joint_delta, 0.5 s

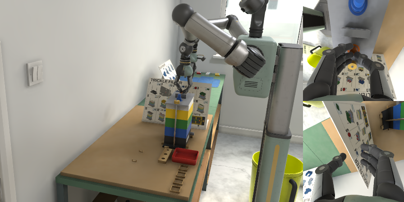R joints 144 62 -133 128 -81 21 75, 404 -336 330, 0 0 -100, 28 96 0, 37, tips 0 -28 145, 23 26 146, 0 26 146, -23 25 146. L joints 123 4 -108 113 -62 24 20, 394 -46 301, 0 0 -100, 100 2 0, 0, tips 0 11 144, 23 -10 147, 0 -7 143, -23 -10 147. Torso joints 775. Base. Camera 106 1603 739, 26 -92 -29, -96 -29 4

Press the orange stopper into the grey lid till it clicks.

R501499501498499502499499t500500500i500500500m500501500r500500499 L502501501498496505497511t500502501i500500500m500492506r500500500 T499 B500500500
